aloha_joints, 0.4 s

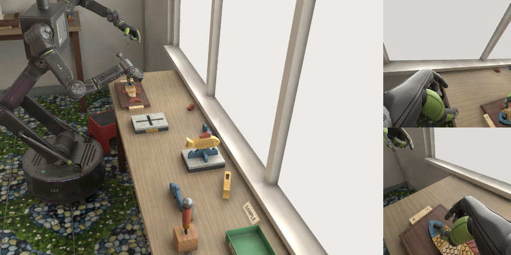R joints 35 21 -37 90 68 -69 5, 473 -5 71, -34 42 -85, 76 64 1, 12, tips 15 28 124, 15 66 125, 6 43 73, -10 40 65, -21 39 59. L joints 44 92 -62 117 91 -17 52, 453 308 189, 19 -71 -68, -97 -25 0, 34, tips 15 -13 125, 15 -81 125, 6 -43 74, -10 -40 66, -21 -39 59. Torso joints 377. Base. Camera 740 -2136 1105, 4 84 -54, 100 -2 4
[0.773, 1.601, -1.081, 2.046, 1.585, -0.291, 0.905, 0.35, 0.015, -0.013, 0.125, 0.015, -0.081, 0.125, 0.006, -0.043, 0.074, -0.010, -0.040, 0.066, -0.021, -0.039, 0.059, 0.617, 0.367, -0.646, 1.569, 1.183, -1.196, 0.089, 0.12, 0.015, 0.028, 0.124, 0.015, 0.066, 0.125, 0.006, 0.043, 0.073, -0.010, 0.040, 0.065, -0.021, 0.039, 0.059, 0.377, 0.000, 0.000, 0.000]

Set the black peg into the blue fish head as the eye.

[0.773, 1.601, -1.080, 2.045, 1.585, -0.292, 0.905, 0.35, 0.015, -0.013, 0.125, 0.015, -0.081, 0.125, 0.006, -0.043, 0.074, -0.010, -0.040, 0.066, -0.021, -0.039, 0.060, 0.655, 0.350, -0.871, 1.868, 0.572, -1.306, 0.323, 0.08, 0.016, 0.033, 0.123, 0.016, 0.062, 0.124, 0.006, 0.043, 0.072, -0.010, 0.040, 0.064, -0.021, 0.039, 0.059, 0.376, 0.000, 0.000, 0.000]
